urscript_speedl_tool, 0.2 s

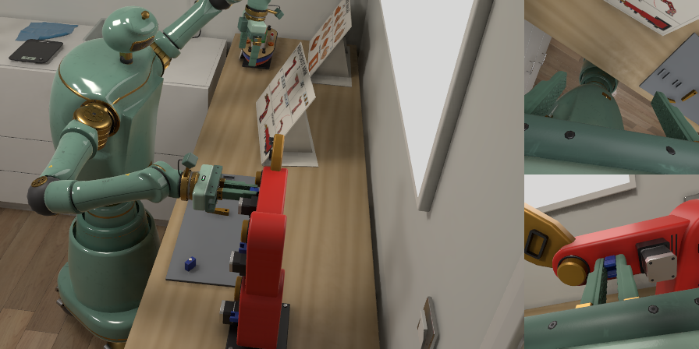R 28 785 1010, 99 0 -10, -10 0 -99, 13. L 4 786 1729, -14 99 1, 28 5 -96, 110. Base. Camera 1128, 4 59 81, 100 -6 0

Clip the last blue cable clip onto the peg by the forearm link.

speedl(in_tool([0.002, 0.000, 0.022, 0.00, 0.00, 0.00]), a=5) # right
rq_move(255) # right
speedl(in_tool([0.000, 0.000, 0.000, 0.00, 0.00, 0.00]), a=5) # left
rq_move(0) # left
set_base([0.000, 0.000, 0.00])
